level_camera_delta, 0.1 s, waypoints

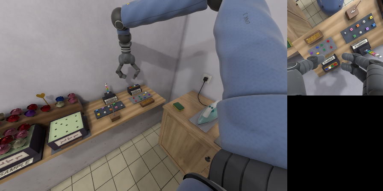R -114 318 658, -1 100 0, -100 -1 0, 45, tips 0 -40 167, 15 27 160, -15 27 160. Camera 531, 0 59 81, 100 0 0

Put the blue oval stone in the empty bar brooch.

R530508512500501500486t500510492i500495500m500495500
